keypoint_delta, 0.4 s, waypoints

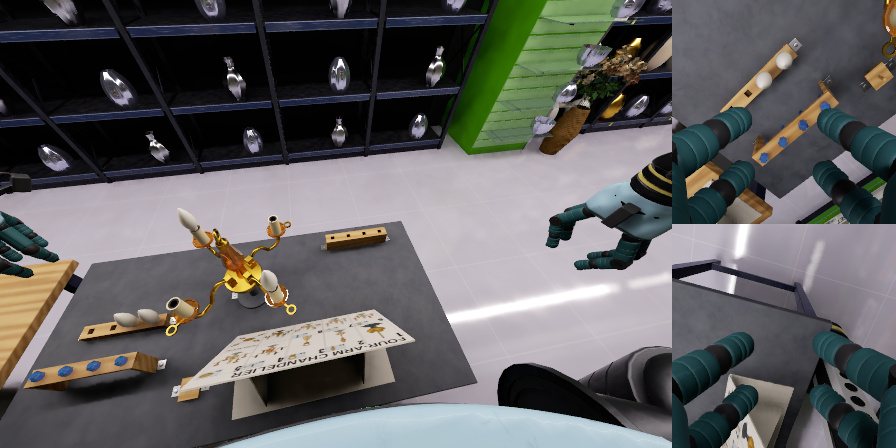R 423 336 224, 0 100 0, 44 0 -90, 33, tips 18 -25 131, 19 24 131, -19 24 131, -19 -24 131. L -542 345 214, 0 100 0, 82 0 -57, 36, tips 18 27 131, 19 -26 131, -19 -26 131, -19 26 131. Base. Head -10 50. Camera 736, 0 77 64, 100 0 0

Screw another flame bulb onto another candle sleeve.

R499500500498499504502499496t500500500i500501500m500500500r500500500 L499553499513499518487500480t500500500i500500500m500500500r500500501 B500500500
